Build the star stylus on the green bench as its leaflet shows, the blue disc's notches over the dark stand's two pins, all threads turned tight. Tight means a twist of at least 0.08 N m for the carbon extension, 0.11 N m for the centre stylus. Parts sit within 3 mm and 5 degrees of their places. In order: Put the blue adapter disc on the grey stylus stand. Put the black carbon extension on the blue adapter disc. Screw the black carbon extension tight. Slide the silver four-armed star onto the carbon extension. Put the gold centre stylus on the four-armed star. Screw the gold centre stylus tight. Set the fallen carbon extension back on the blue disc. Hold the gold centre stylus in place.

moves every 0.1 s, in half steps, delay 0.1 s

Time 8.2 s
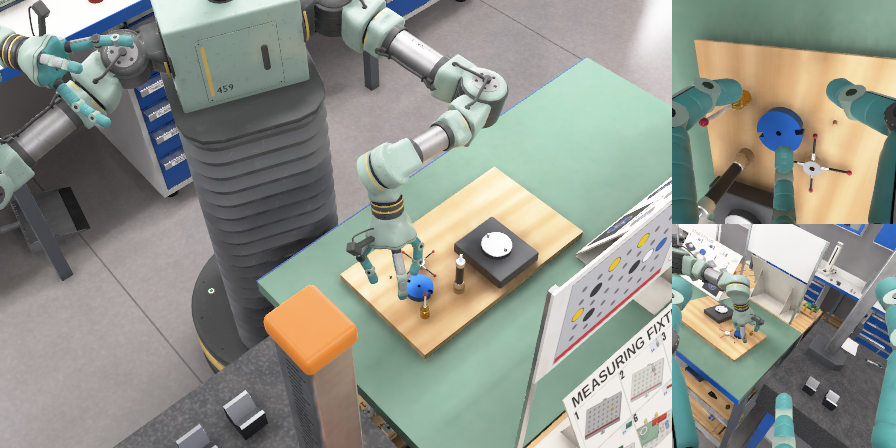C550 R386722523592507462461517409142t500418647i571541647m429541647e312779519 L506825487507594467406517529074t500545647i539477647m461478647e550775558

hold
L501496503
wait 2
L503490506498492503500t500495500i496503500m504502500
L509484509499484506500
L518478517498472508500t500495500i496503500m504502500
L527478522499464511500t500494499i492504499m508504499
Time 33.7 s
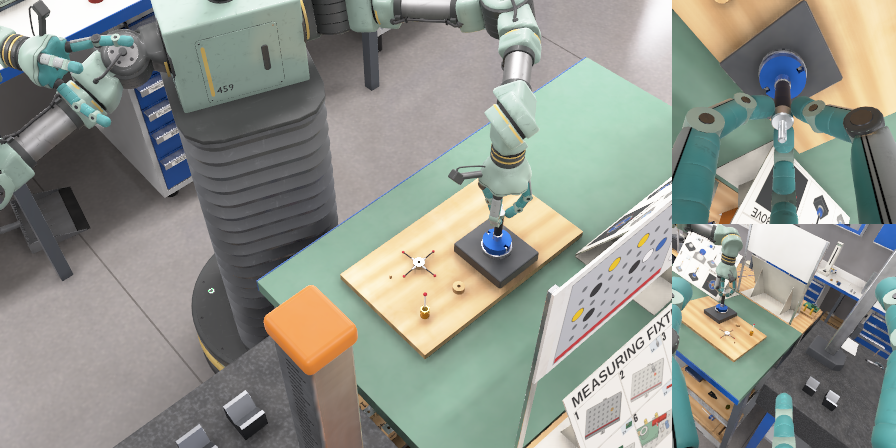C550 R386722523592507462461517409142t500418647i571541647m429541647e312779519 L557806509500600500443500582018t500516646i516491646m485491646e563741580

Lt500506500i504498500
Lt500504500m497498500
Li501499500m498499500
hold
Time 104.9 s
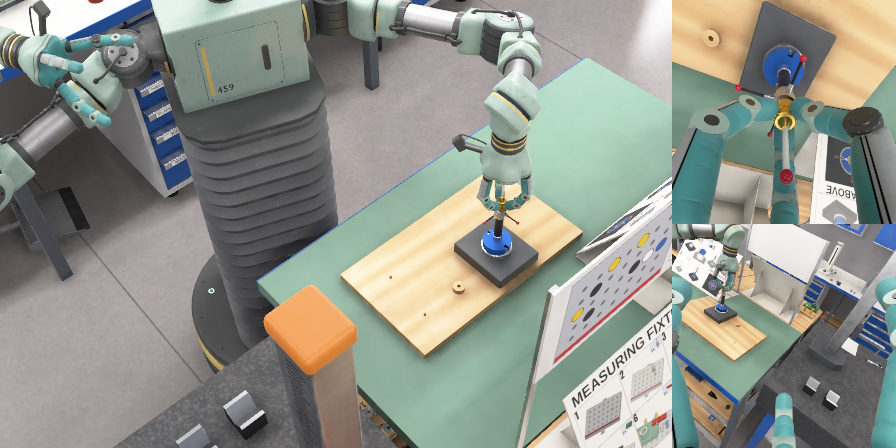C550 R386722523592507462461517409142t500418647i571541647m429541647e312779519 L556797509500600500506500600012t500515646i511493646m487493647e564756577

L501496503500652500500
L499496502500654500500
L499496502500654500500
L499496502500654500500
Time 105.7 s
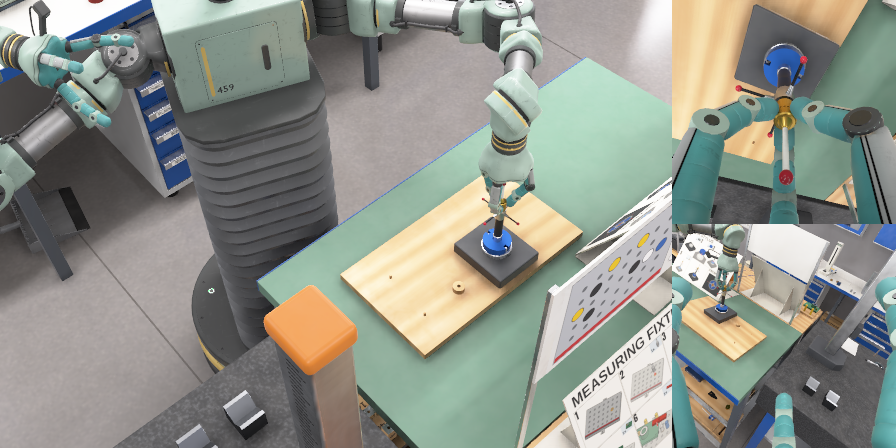C550 R386722523592507462461517409142t500418647i571541647m429541647e312779519 L556797509500600500600500494012t500515646i512493646m487493647e564748579

L501498503500654500500
L499496502500654500500
L499498502500654500500i490507495
L499496502500654500500
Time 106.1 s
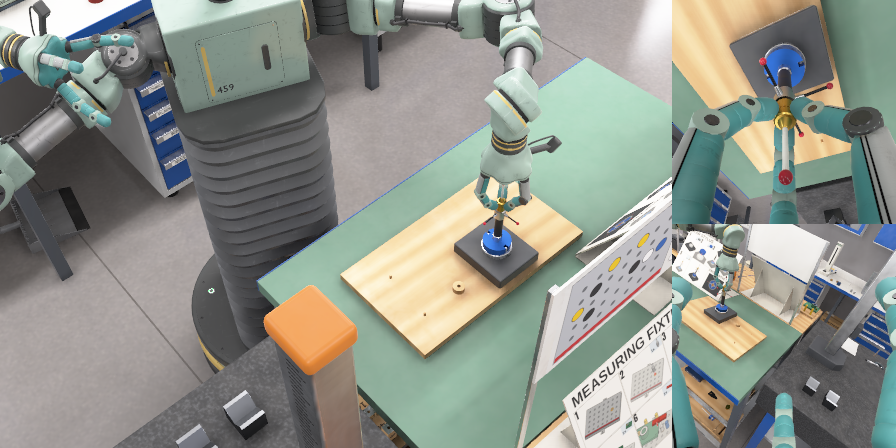C550 R386722523592507462461517409142t500418647i571541647m429541647e312779519 L557797509500600500566500425012t500515646i512493646m487493647e564745579

L498498503500654500500
L498498503500654500500
L498498503500654500500
L499498502500654500500
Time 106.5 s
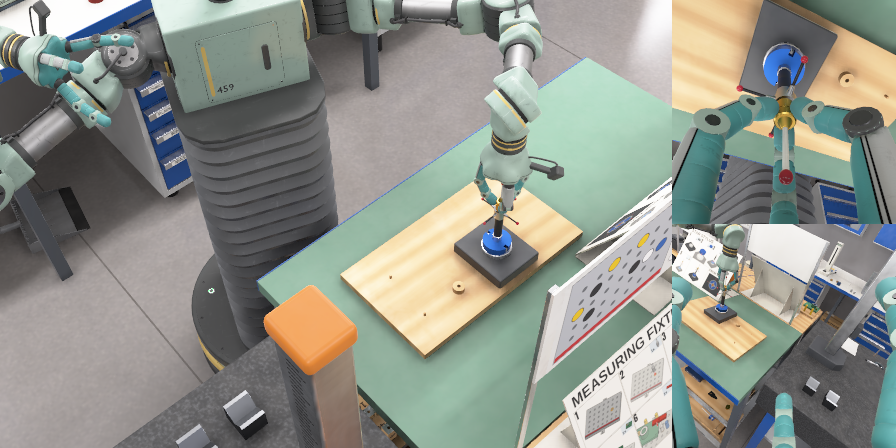C550 R386722523592507462461517409142t500418647i571541647m429541647e312779519 L556797509500600500493500400012t500515646i512493646m487493647e564742580

L499498502500652500500
L499498502500652500500
L501498503500654500500
L501498503500654500500
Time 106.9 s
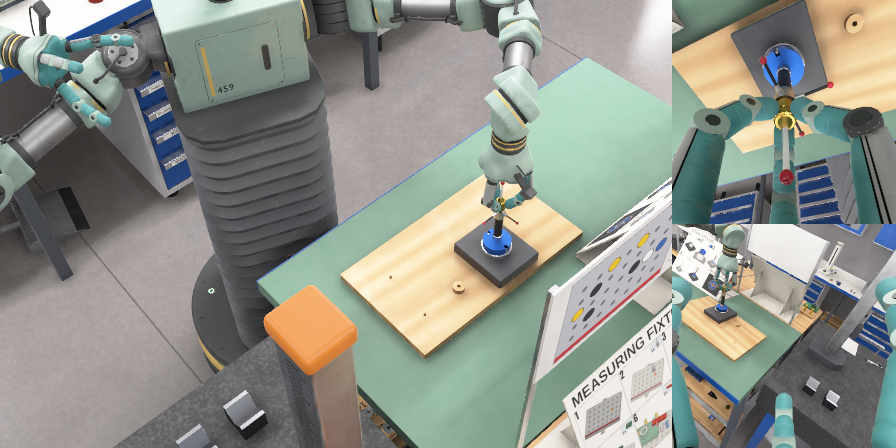C550 R386722523592507462461517409142t500418647i571541647m429541647e313779519 L556797509500600500425500434012t500515646i512493646m487493647e563740580

L500498504500654500500
L498498503500654500500
L498498503500654500500
L499498502500654500500
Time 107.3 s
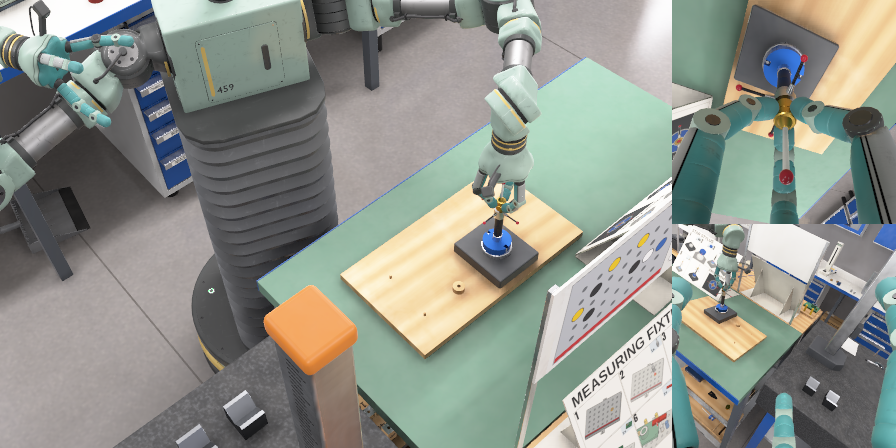C550 R386722523592507462461517409142t500418647i571541647m429541647e313779519 L556797509500600500400500507012t500515646i512493646m487493647e563738580

L501498503500648500500t500493497i492505496m509507495
L501498503500616500500t500498499i497502499m503502499
L501498503500578500500t500501500i501500500m499500500
L501498503500542500500t500502500i502499500m498499500
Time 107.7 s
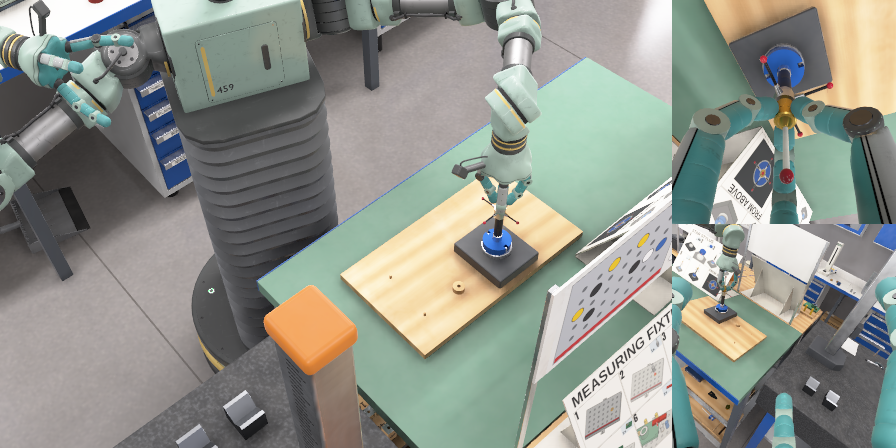C550 R386722523592507462461517409142t500418647i571541647m429541647e313779519 L556797509500600500429500571014t500515646i512493647m486492647e562736580

Lt500503500i503498500m498498500
Lt500504500i504498500m497498500
Lt500506500i507496500m495497500
hold
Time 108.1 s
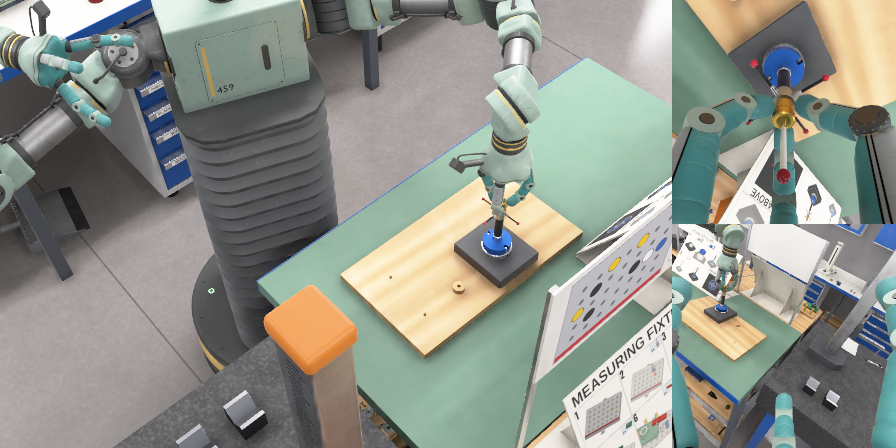C550 R386722523592507462461517409142t500418647i571541647m429541647e312779519 L557797509500600500439500579022t500519647i516491647m483491647e562735580

Li504498500
L499496502500492500500i501499500
L499498502500456500500
L499498502500412500500
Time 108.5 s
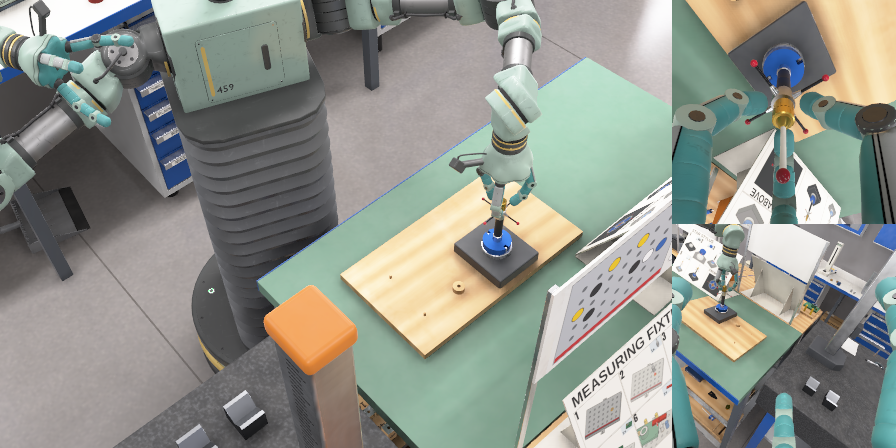C550 R386722523592507462461517409142t500418647i571541647m429541647e312779519 L557797509500600500438500578030t500523646i520488647m480489647e562735580

L498498503500376500500
L500498504500356500500
L501496503500350500500
L501498503500346500500
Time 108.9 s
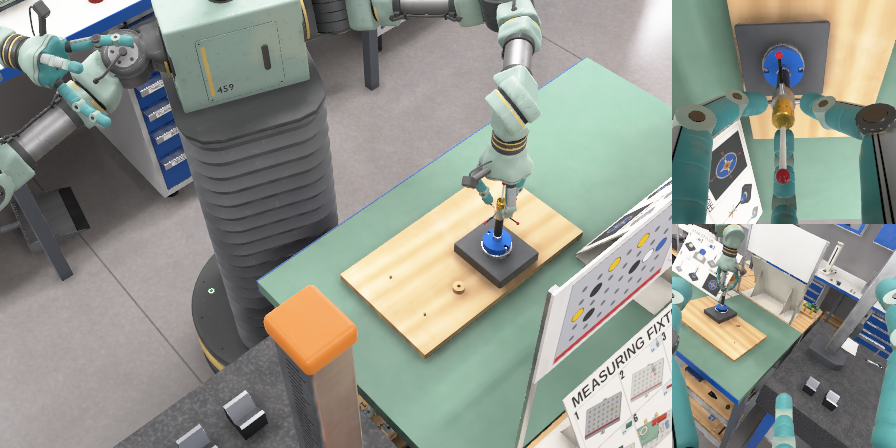C550 R386722523592507462461517409142t500418647i571541647m429541647e312779519 L556797509500600500405500530030t500523646i520488647m480489647e563736580

L499498502500346500500
L499498502500344500500
L498496503500344500500
L501498503500344500500
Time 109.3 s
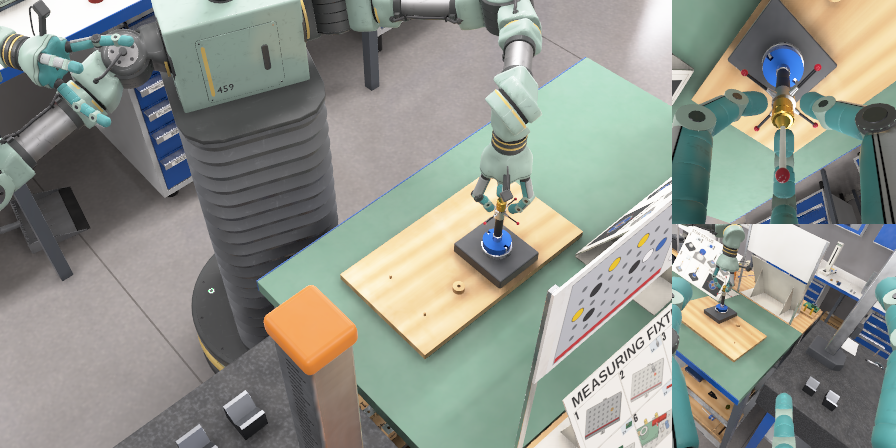C550 R386722523592507462461517409142t500418647i571541647m429541647e312779519 L556797509500600500412500453030t500523646i520488647m480489647e563739580

L499496502500344500500
L499498502500346500500
L499498502500346500500
L499498502500346500500
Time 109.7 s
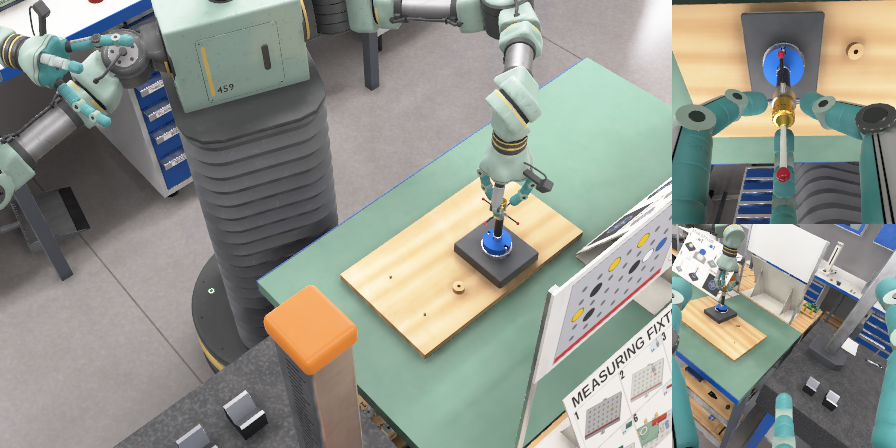C550 R386722523592507462461517409142t500418647i571541647m429541647e312779519 L556797509500600500472500404030t500523646i520488647m480489647e563741580

L498498503500344500500
L500498504500344500500
L498496503500344500500
L501498503500344500500
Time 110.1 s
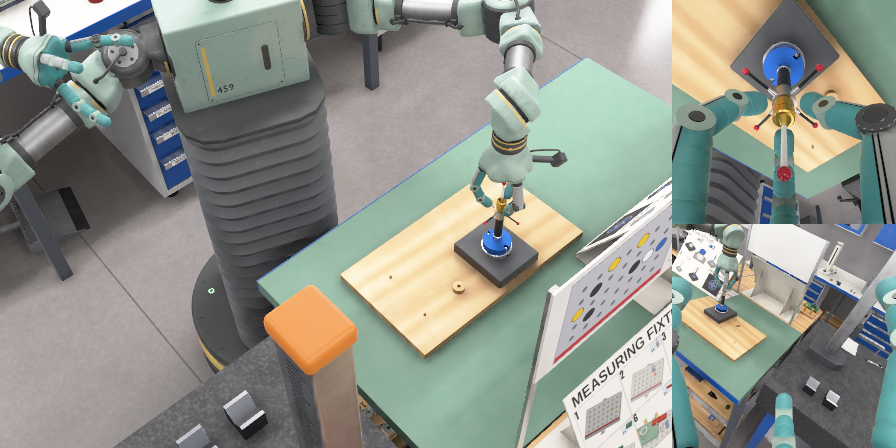C550 R386722523592507462461517409142t500418647i571541647m429541647e312779519 L556797509500600500548500413030t500523646i520488647m480489647e564744580

L499498502500344500500
L501498503500344500500
L501496503500346500500
L499498502502346501500
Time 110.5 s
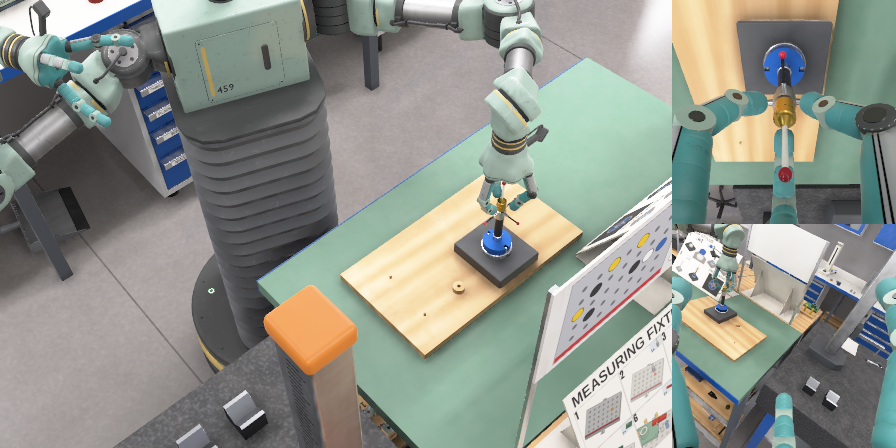C550 R386722523592507462461517409142t500418647i571541647m429541647e312779519 L556797509500600500596500474030t500523646i520488647m480489647e564746579

L499498502500346500500
L499498502500344500500e497530485
L499498502500344500500
L499498502500344500500
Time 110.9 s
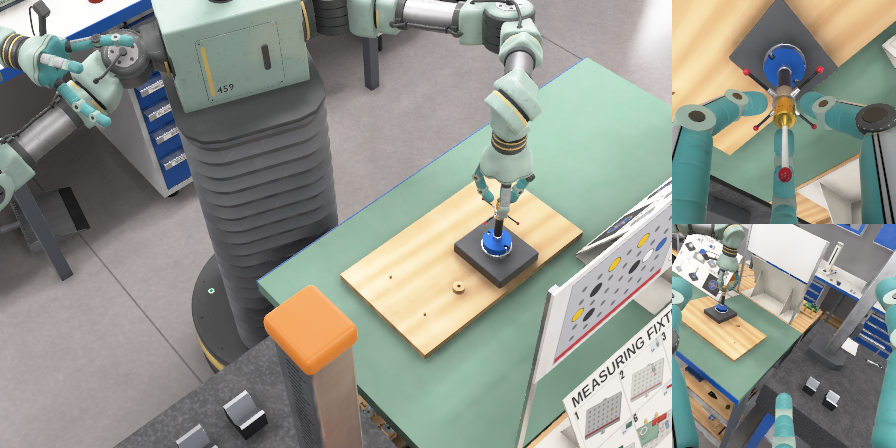C550 R386722523592507462461517409142t500418647i571541647m429541647e312779519 L556797509500600500586500550030t500523646i520488647m480489647e564750579

L501498503500344500500
L501496503500346500500t500496500i496502500m505502500
L501498503500346500500t500488500i489506500m511506500
L498498503500352500500t500488500i489506500
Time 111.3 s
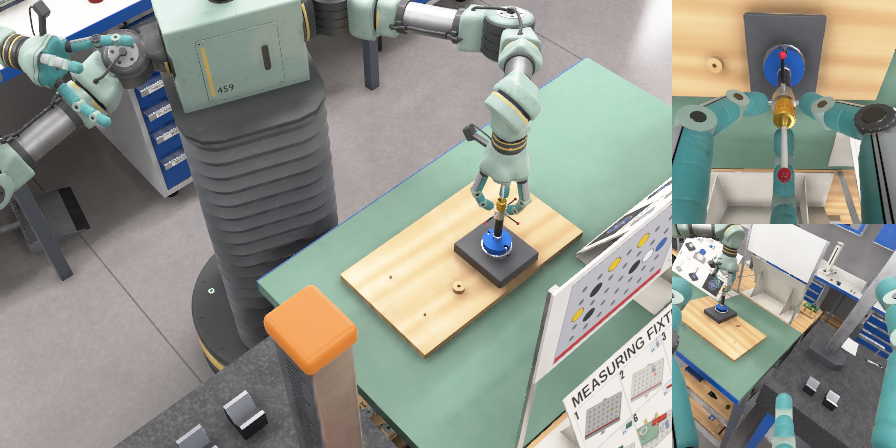C550 R386722523592507462461517409142t500418647i571541647m429541647e312779520 L557797509500600500524500597026t500521647i519489647m482489647e564754578

L499498502500380500500t500496498i495503497m506504497
L498498503500418500500t500494496i491505494m509506494
L499498502500462500500t500491494i487508492m513509491
L499496502500500500500i488507494m512508493
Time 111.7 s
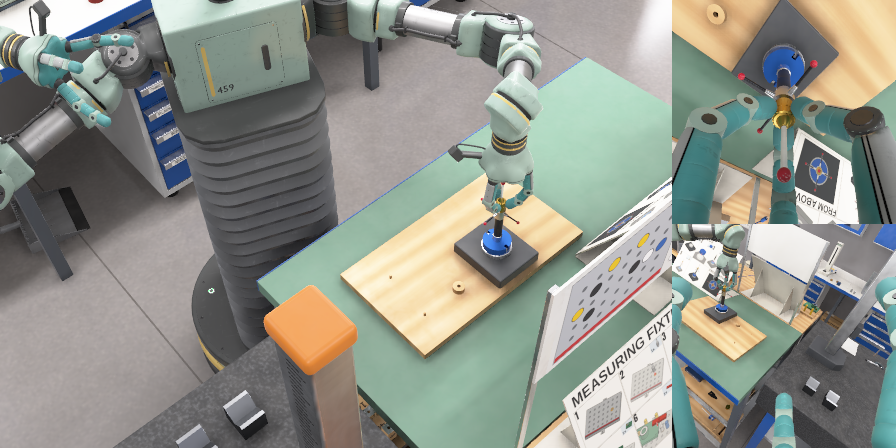C550 R386722523592507462461517409142t500418647i571541647m429541647e312779520 L556797509500600500465500594013t500515646i513493646m488493646e564757577

L499496502500550500500t500491496i488506494
L498496503500596500500
L500496504500628500500i489506494
L500496504500646500500
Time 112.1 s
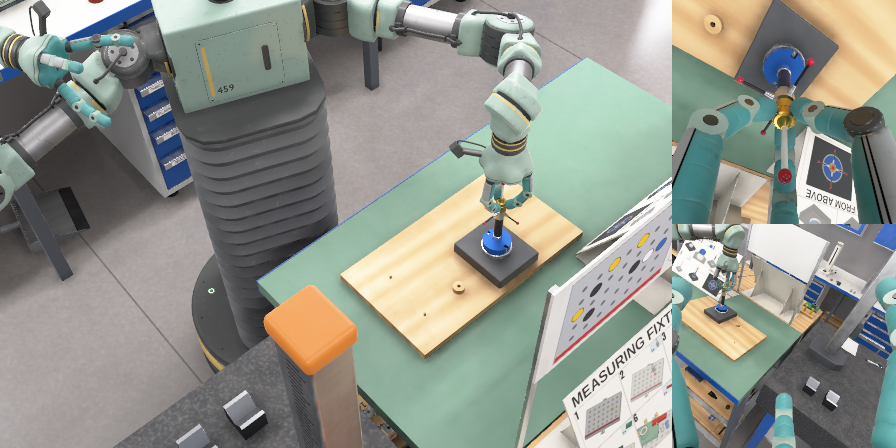C550 R386722523592507462461517409142t500418647i571541647m429541647e312779520 L556797509500600500488500599012t500514646i512492646m487494646e564757577

L499496502499650502500
L499496502499652502500
L499496502499652502500
L499496502500654500500i491508494m513505493
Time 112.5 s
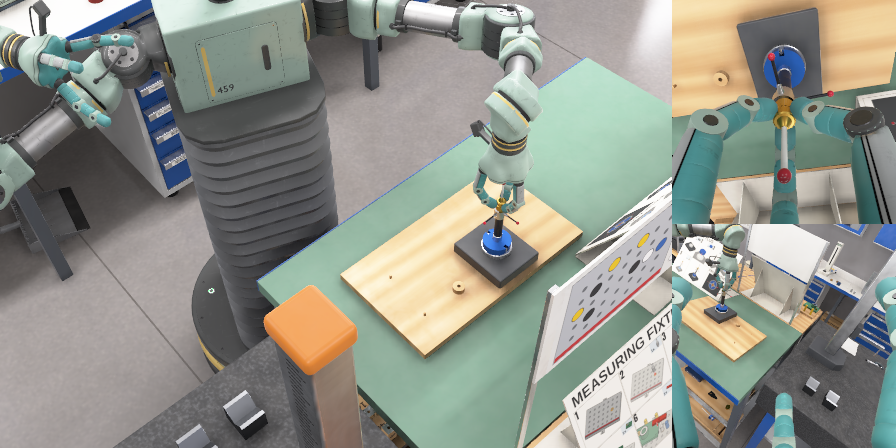C550 R386722523592507462461517409142t500418647i571541647m429541647e312779520 L556797509500600500560500580012t500514646i512492646m487494646e564753578

L501496503500654500500
L501496503500654500500
L499496502500654500500
L498496503498654499500
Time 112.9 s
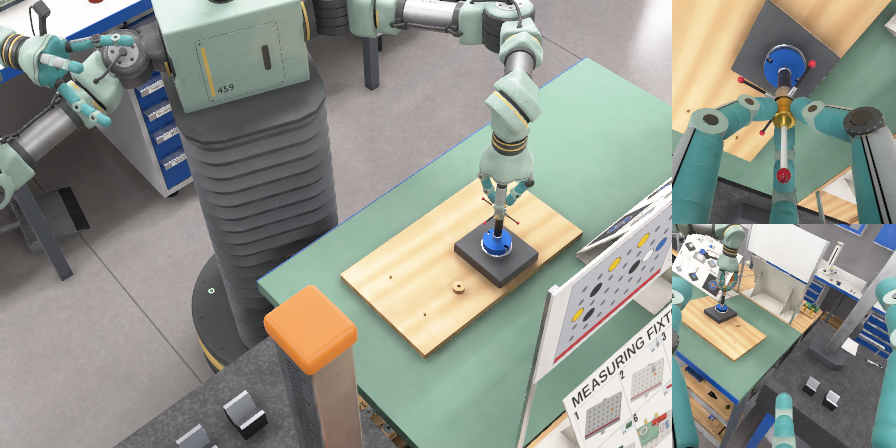C550 R386722523592507462461517409142t500418647i571541647m429541647e312779520 L556797509500600500599500514012t500514646i512493646m488493646e564749578

L498496503499654502500
L498496503499654502500
L501496503500654500500
L499496502500654500500
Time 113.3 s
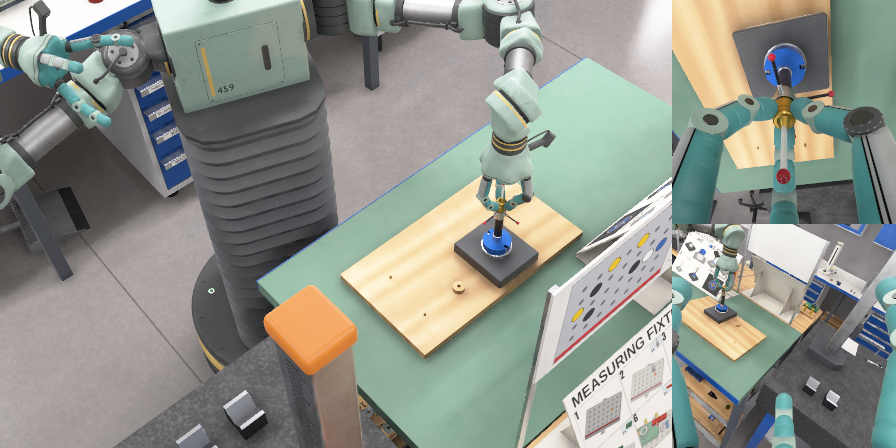C550 R386722523592507462461517409142t500418647i571541647m429541647e312779520 L556797509500600500579501439012t500514646i512493646m488493646e564746579

L499496502498654499500
L499496502500654500500
L498496503500654500500
L500496504500654500500
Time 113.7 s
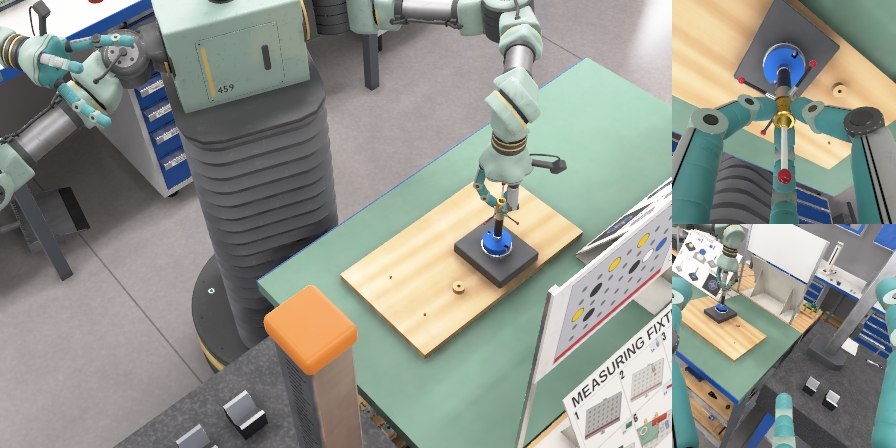C550 R386722523592507462461517409142t500418647i571541647m429541647e312779520 L556797509500600500513500401012t500514646i512493646m488493646e564743579

L498496503500654500500
L499496502499654502500
L499496502499654502500
L499498502500652500500
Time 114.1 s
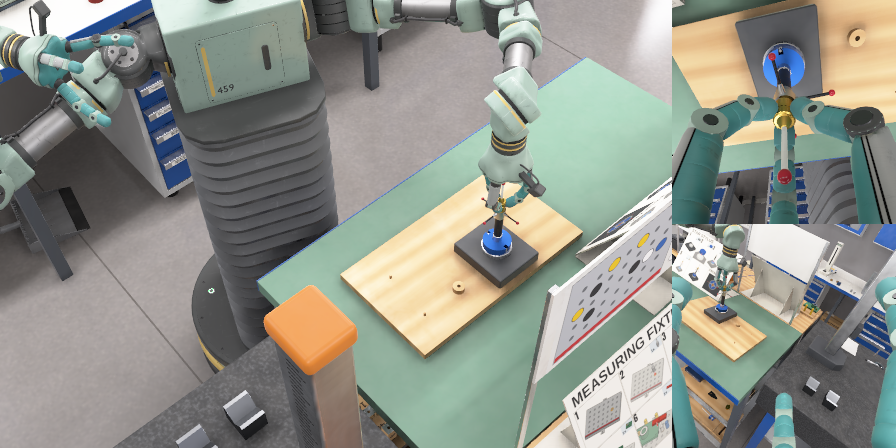C550 R386722523592507462461517409142t500418647i571541647m429541647e312779520 L556797509500600500439500421012t500514646i512493646m488493646e563740580

L501496503500652500500
L499496502500654500500
L501496503500654500500
L499496502500654500500
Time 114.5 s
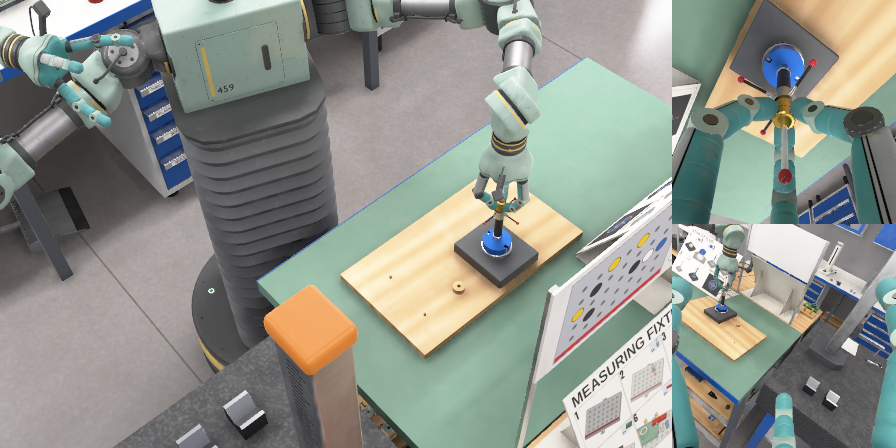C550 R386722523592507462461517409142t500418647i571541647m429541647e312779520 L556797509500600500401500487012t500514646i512493646m488493646e563738580

L500498504500654500500
L498498503500648500500t500493497i493506496m509505496
L498496503500616500500t500498499i498502499m503502499
L499496502499580502500t500501500i501500500m499500500
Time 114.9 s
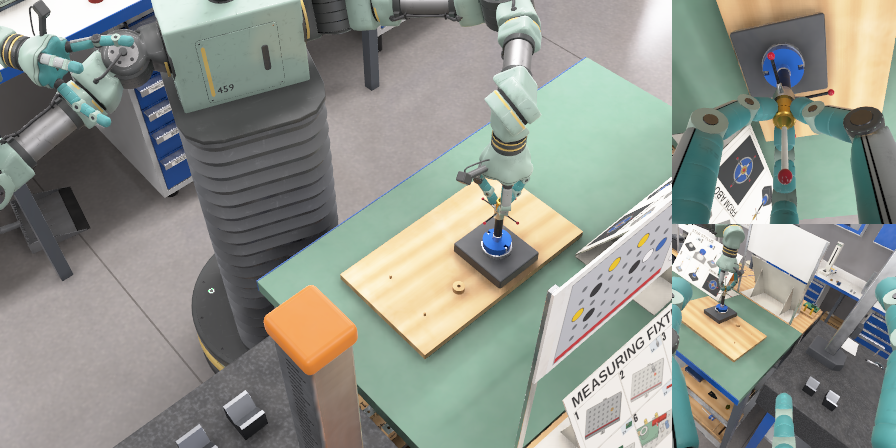C550 R386722523592507462461517409142t500418647i571541647m429541647e312779520 L556797509500600500420500561013t500515646i512493646m487493646e562736580

Lt500502500i502499500m499499500
Lt500503500i503499500m498498500
Lt500504500i504498500m497497500
L501498503500502500500t500506500i505497500m494495499
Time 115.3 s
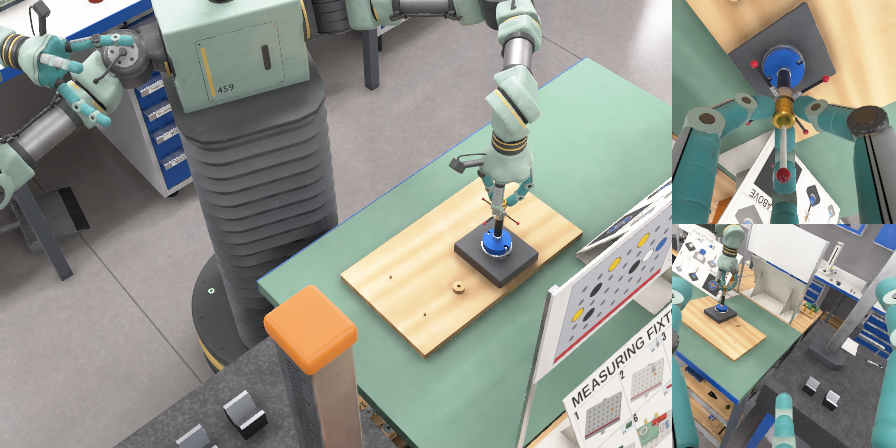C550 R386722523592507462461517409142t500418647i571541647m429541647e312779520 L556797509500600500439500579020t500518646i516491646m484492647e562735580

hold
Li503498500m497498500
L498498503500492500500
L498498503500456500500
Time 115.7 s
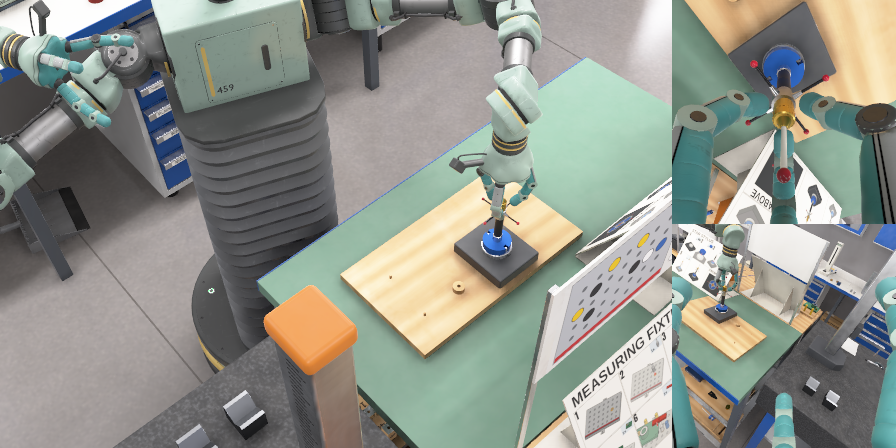C550 R386722523592507462461517409142t500418647i571541647m429541647e312779520 L557797509500600500439500579029t500523646i519489646m480488646e562735580

L498498503500414500500
L501498503500378500500
L501498503500358500500
L501498503500352500500
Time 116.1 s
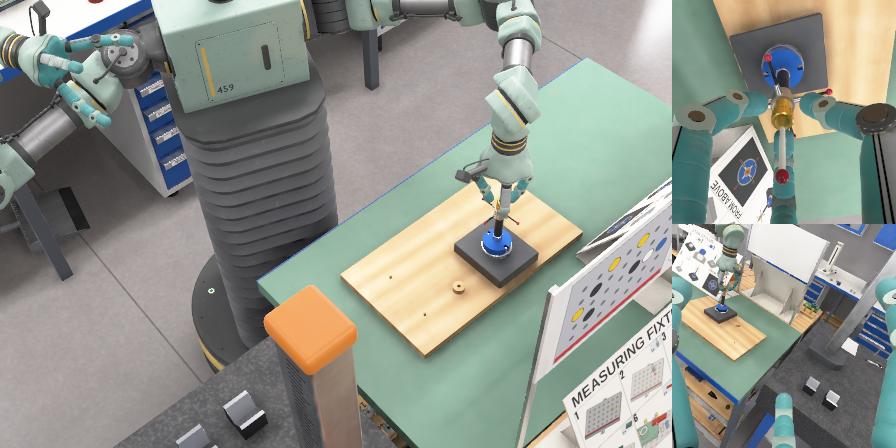C550 R386722523592507462461517409142t500418647i571541647m429541647e312779520 L556797509500600500413500548030t500523646i520488646m480488647e562736580

L499496502500348500500
L498498503500348500500
L499496502500348500500
L499498502500348500500
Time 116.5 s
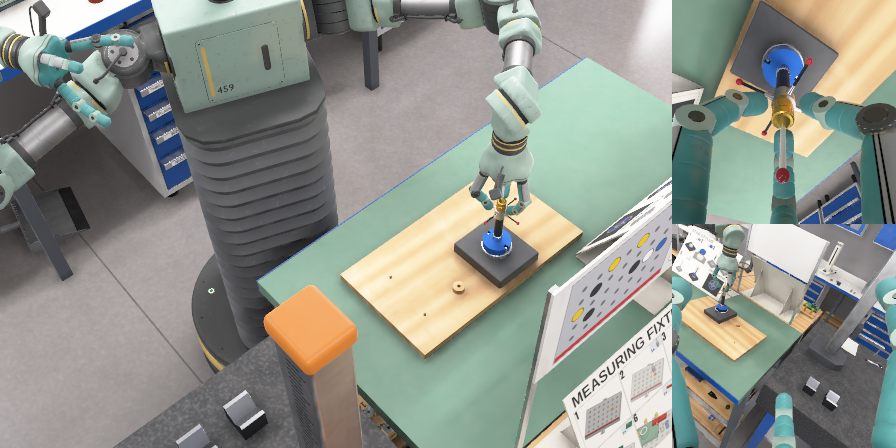C550 R386722523592507462461517409142t500418647i571541647m429541647e312779520 L556797509500600500407500464030t500523646i520488646m480488647e563739580

L501498503500346500500
L501498503500346500500
L501496503500346500500
L499498502500348500500
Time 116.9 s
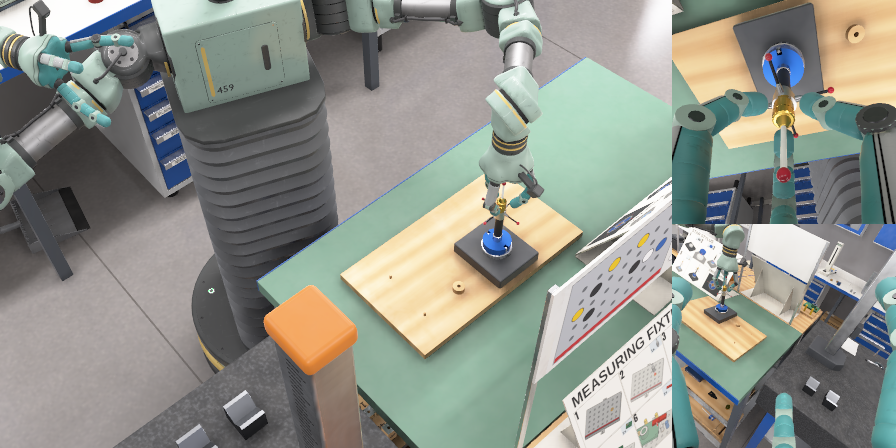C550 R386722523592507462461517409142t500418647i571541647m429541647e312779520 L557797509500600500451500413030t500523646i520488646m480488647e563740580

L499498502500348500500
L498498503500348500500
L498498503500348500500
L498496503500346500500
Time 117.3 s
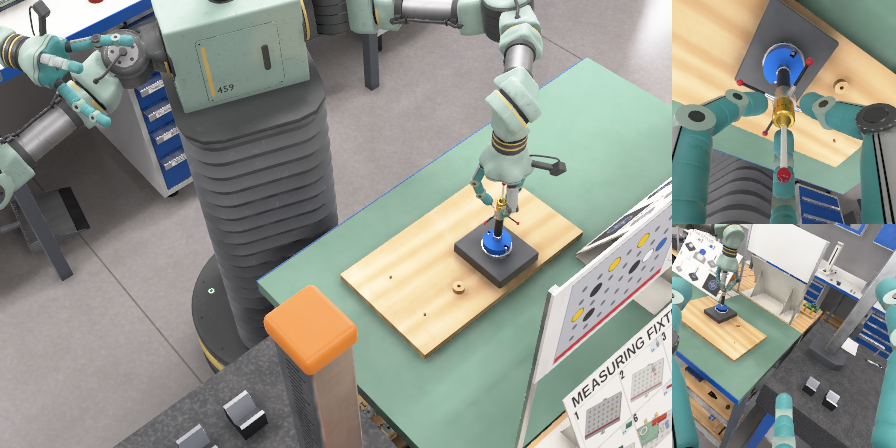C550 R386722523592507462461517409142t500418647i571541647m429541647e312779520 L556797509500600500526500403030t500523646i520488646m480488647e564743580

L501498503500346500500
L499496502500346500500
L501498503500348500500t500497500i497502500m503502500
L499498502502348501500t500489500i490506500m510506500
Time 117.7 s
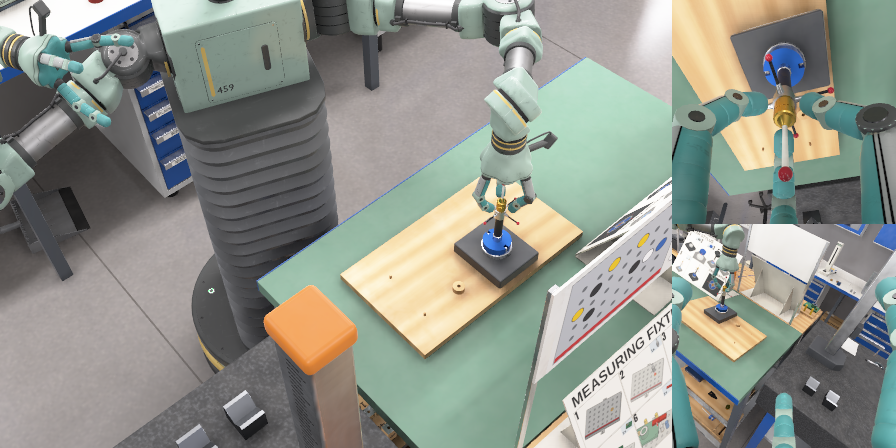C550 R386722523592507462461517409142t500418647i571541647m429541647e312779520 L556797509500600500587500450030t500523646i520488646m480488647e564745579

L499498502500354500500m510506500
L499498502500382500500t500499500i497502499m503502499
L499498502500416500500t500496497i492504495m508505495
Lt500489493i484508490m515509490
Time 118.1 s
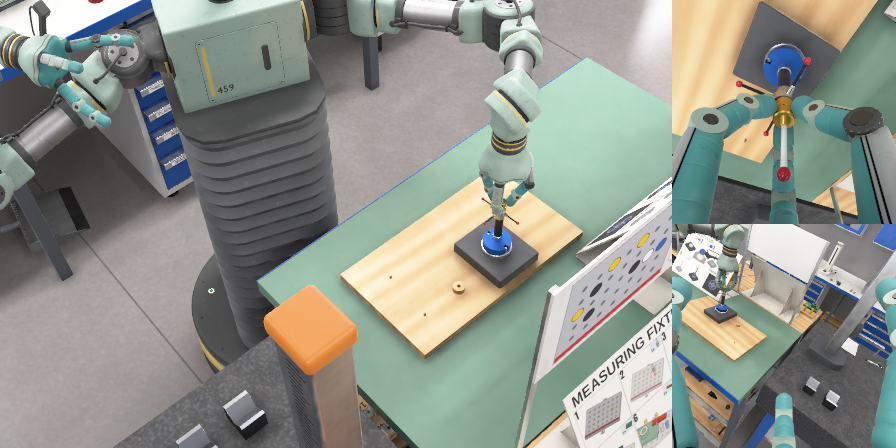C550 R386722523592507462461517409142t500418647i571541647m429541647e312779520 L556797509500600500598500519016t500517647i514493647m487492647e564748579

L501498503500478500500t500484491i482510488m518511487
Lm517511488
Li483509489m516511489
L498496503t500486493
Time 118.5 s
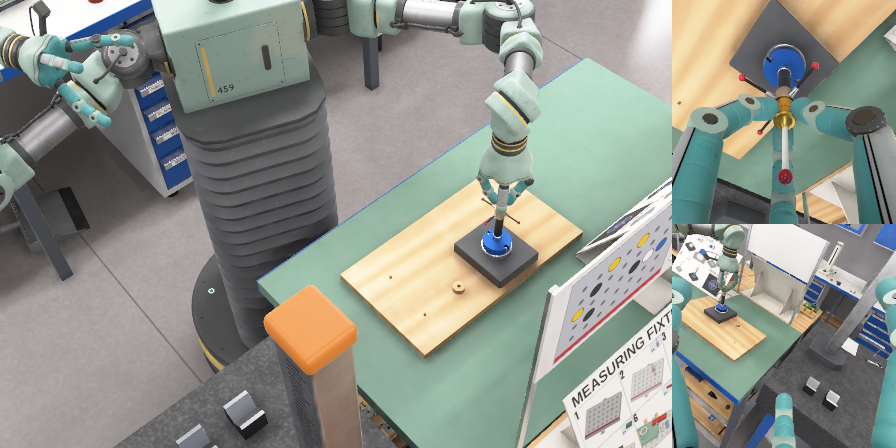C550 R386722523592507462461517409142t500418647i571541647m429541647e312779520 L557798509500600500594500533011t500515645i512494645m489493645e564749579

hold
L498496503500506500500m515512489
L499496502500538500500
L499496502500574500500
L499496502500606500500
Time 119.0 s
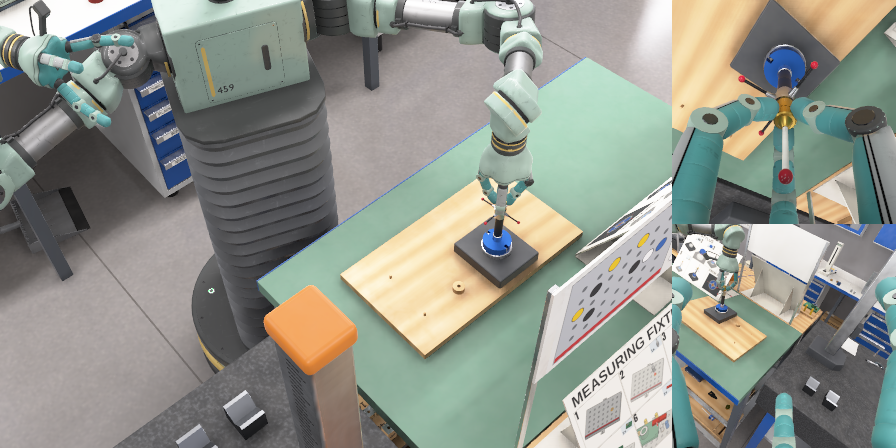C550 R386722523592507462461517409142t500418647i571541647m429541647e312779520 L556798509500600500597500526011t500515645i512494645m488493645e564749579

L499496502500624500500
L499496502500630500500
L498496503500632500500
L498496503500632500500
